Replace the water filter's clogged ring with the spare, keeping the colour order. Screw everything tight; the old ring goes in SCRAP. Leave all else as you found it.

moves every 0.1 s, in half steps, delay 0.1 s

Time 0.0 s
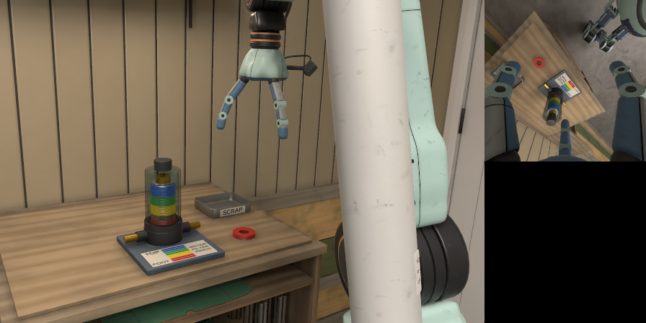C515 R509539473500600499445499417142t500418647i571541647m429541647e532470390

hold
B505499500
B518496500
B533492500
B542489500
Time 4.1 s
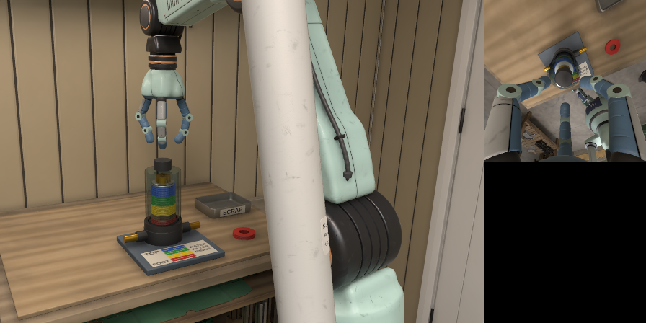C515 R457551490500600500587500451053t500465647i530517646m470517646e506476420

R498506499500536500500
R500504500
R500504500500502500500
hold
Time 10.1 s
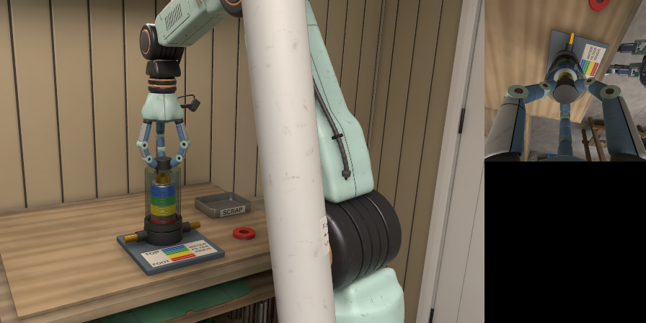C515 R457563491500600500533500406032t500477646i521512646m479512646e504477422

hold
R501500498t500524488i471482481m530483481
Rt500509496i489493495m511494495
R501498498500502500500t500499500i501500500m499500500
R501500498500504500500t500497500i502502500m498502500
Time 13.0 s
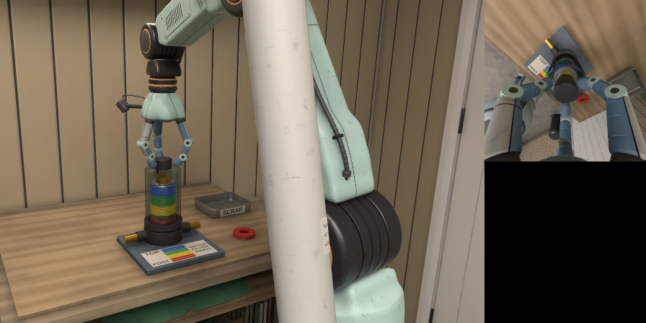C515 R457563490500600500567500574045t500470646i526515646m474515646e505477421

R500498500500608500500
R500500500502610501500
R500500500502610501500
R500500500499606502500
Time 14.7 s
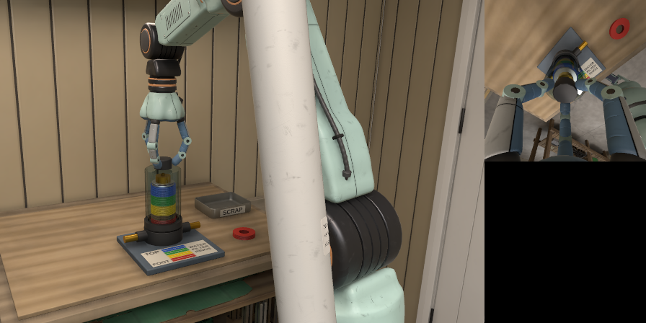C515 R457562491500600500574500432038t500471646i522514647m477513646e505477421

R500500500501442498500t500511497i488492494m511494495
R499500502501410498500t500516494i481488490m518491491
R499500502500394500500m518491491
R500498500500392500500
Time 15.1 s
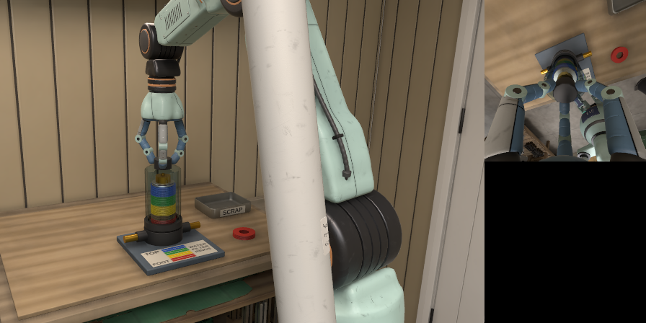C515 R457563491500600500597500477034t500475646i520514646m478511646e504477421

R500498500500390500500i483487491
R500498500501390498500
R500498500501390498500m518492491
R498498499498392499500
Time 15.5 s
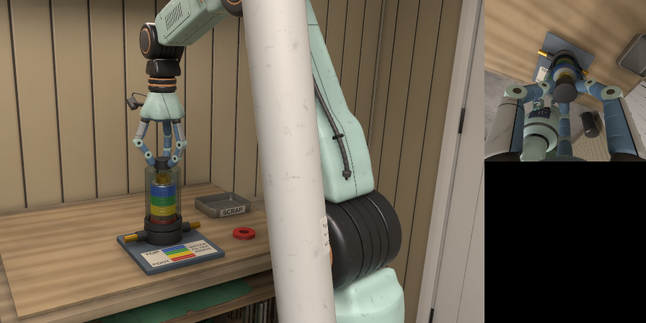C515 R457562491500600500583500555034t500475646i520514646m478511646e505477421

R500498500498390499500
R500498500500392500500
R498498499500390500500
R498498499500388500500
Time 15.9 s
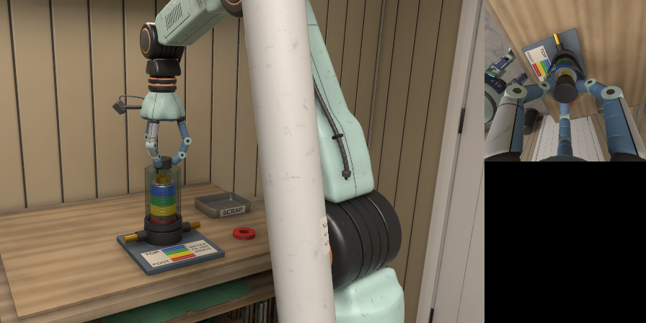C515 R457562491500600500516500599034t500475646i520514646m478511646e504477421

R500498500501390498500
R500498500501390498500
R498498499500392500500
R501498498500390500500
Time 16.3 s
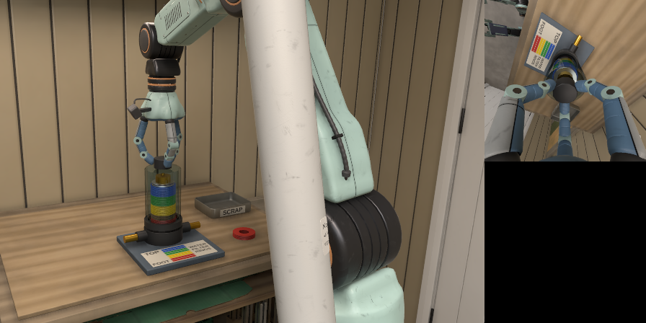C515 R457562491500600500438500579034t500475646i520514646m478511646e504477422

R501498498500390500500
R500498500501392498500
R500498500501392498500
R501498498500390500500
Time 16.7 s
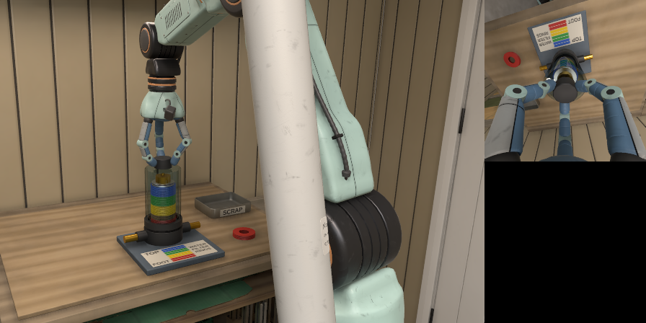C515 R457562491500600500400500509034t500475646i520514646m478511646e504477421

R501498498500390500500
R500498500500390500500
R500498500501390498500i484486491m519493491
R500498500501392498500
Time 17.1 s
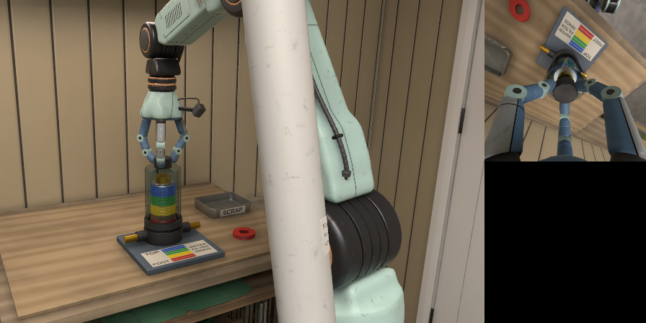C515 R457562491500600500426500432034t500475646i520514646m478511646e504477422

R500498500500392500500
R500498500500390500500
R502498501500390500500
R500498500500398500500
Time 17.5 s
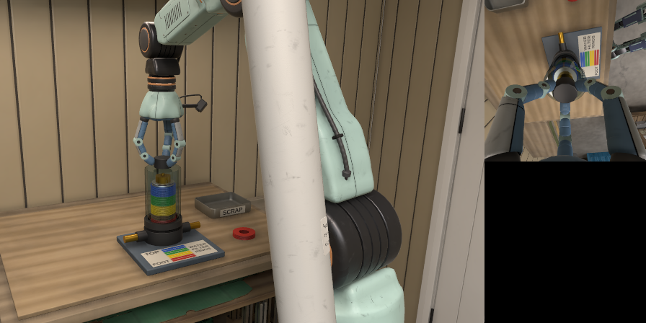C515 R457562491500600500499500400034t500475646i521514646m479512646e504477422

R500498500500436500500
hold
R500500500500496500500
hold
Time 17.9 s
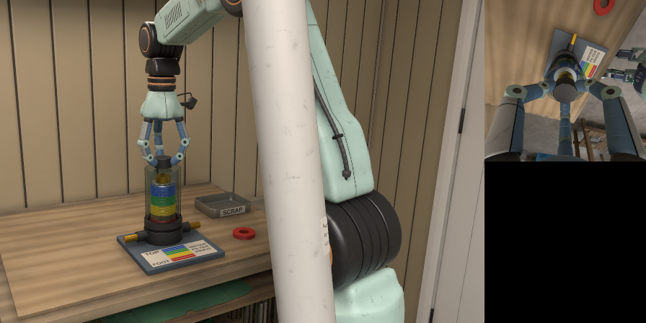C515 R457562490500600500537500407034t500475646i521513646m479512646e504477421

hold
R502498501500502500500t500510496i487490493m513494494
R502498501500504500500t500503499i495497498m505498498
R502500501500516500500t500499500i501501500m499500500
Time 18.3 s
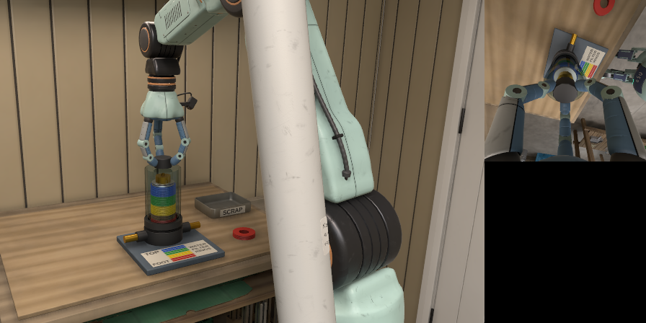C515 R457562490500600500536500407034t500475646i521513646m479512646e504477421

R502500501500536500500t500497500i503502500m497501500
R502500501500566500500t500497500m498501500
R500500500500594500500
R500500500501606503500m499500500
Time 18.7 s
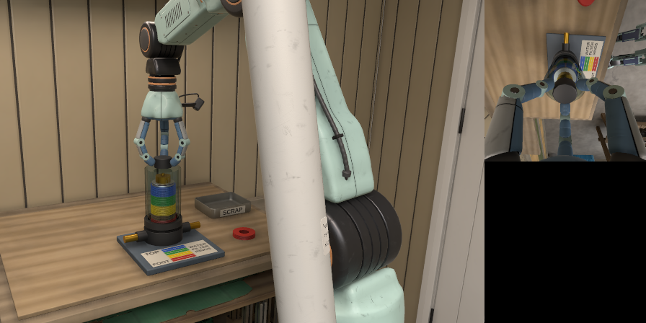C515 R457562491500600500500500400040t500471646i524515646m476514646e504477421

R500500500501608503500
R500500500500608500500i501500500m499501500
R500500500498606499500i502500500m499501500
R498500499500606500500t500499500
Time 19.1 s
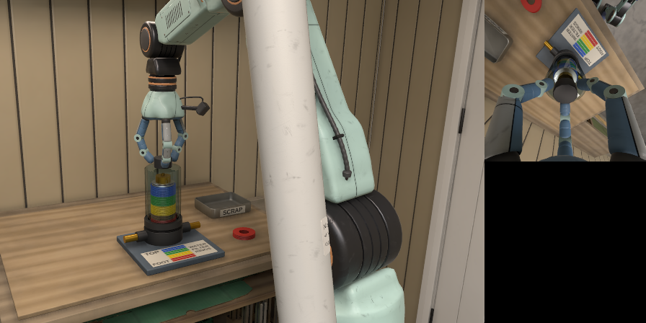C515 R457562491500600500427500432042t500471646i525515646m475514646e505477421

R500500500500608500500m499501500
R500500500499608502500
R500500500499608502500t500499500
R500500500500608500500t500499501
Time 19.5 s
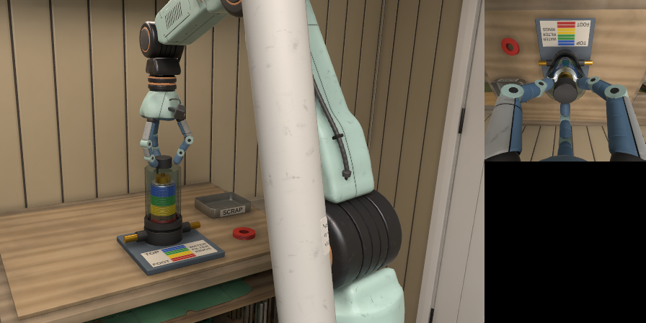C515 R457562491500600500400500506044t500470646i526515646m474515646e504477421

R500500500500606500500m499500501
R500500500500608500500
R500500500500610500500
R500500500502606501500
